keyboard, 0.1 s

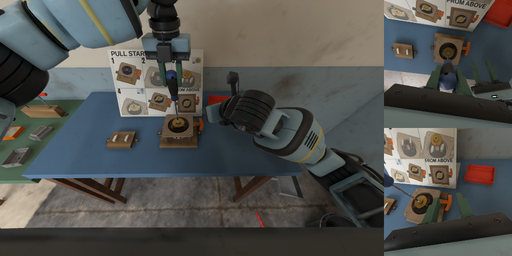R 68 316 357, -29 62 73, 93 0 37, 40. L -60 212 365, 1 100 0, 100 -1 -8, 33. Base. Head 0 50. Camera 472, 0 76 64, 100 0 0

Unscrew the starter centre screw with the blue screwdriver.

L> x9
